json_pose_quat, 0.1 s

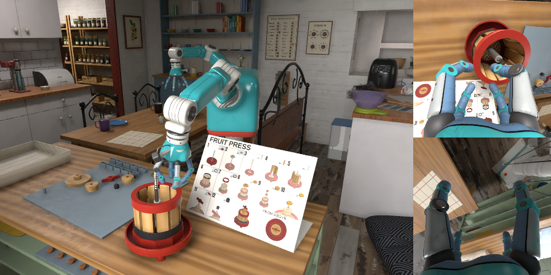R 393 -280 319, 0 0 -100, 0 100 0, 126, tips 0 -73 123, 72 0 123, 0 72 123, -72 0 123. L 112 830 235, 15 -6 -99, 90 42 11, 43, tips 0 28 123, 29 0 123, 0 -28 123, -28 0 123. Base. Camera -121 1615 632, 16 -94 -31, -99 -17 0
{"right": {"position": [0.393, -0.280, 0.319], "rotation": [0.001, 0.000, -1.000, 0.000], "gripper": 0.126, "thumb": [0.000, -0.073, 0.123], "index": [0.072, 0.000, 0.123], "middle": [0.000, 0.072, 0.123], "ring": [-0.072, 0.000, 0.123]}, "left": {"position": [0.112, 0.830, 0.235], "rotation": [0.079, 0.539, 0.838, 0.014], "gripper": 0.043, "thumb": [0.000, 0.028, 0.123], "index": [0.029, 0.000, 0.123], "middle": [0.000, -0.028, 0.123], "ring": [-0.028, 0.000, 0.123]}, "base": [0.000, 0.000, 0.000]}

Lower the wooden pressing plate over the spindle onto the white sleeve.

{"left": {"position": [0.110, 0.818, 0.279], "rotation": [0.080, 0.539, 0.838, 0.014], "thumb": [0.000, 0.029, 0.123], "middle": [0.000, -0.029, 0.123], "ring": [-0.029, 0.000, 0.123]}}
